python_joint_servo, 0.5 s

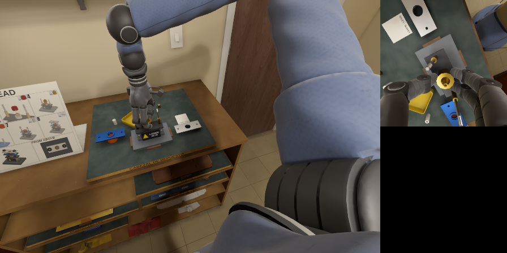R joints 123 40 -119 123 -71 16 35, 642 -200 119, 0 0 -100, -70 71 0, 23, tips 0 -22 175, 15 23 177, -15 23 177. Torso joints 628. Base. Camera 123 -53 587, 58 -41 -70, -57 -82 0
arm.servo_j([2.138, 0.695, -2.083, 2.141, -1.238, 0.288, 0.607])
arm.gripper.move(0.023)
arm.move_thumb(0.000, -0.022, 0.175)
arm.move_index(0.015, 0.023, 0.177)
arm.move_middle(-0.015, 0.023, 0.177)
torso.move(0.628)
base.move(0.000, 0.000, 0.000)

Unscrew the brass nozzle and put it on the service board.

arm.servo_j([2.170, 0.677, -2.127, 2.139, -1.201, 0.302, -0.083])
arm.gripper.move(0.008)
arm.move_thumb(0.000, 0.011, 0.158)
arm.move_index(0.015, -0.005, 0.166)
arm.move_middle(-0.015, -0.005, 0.166)
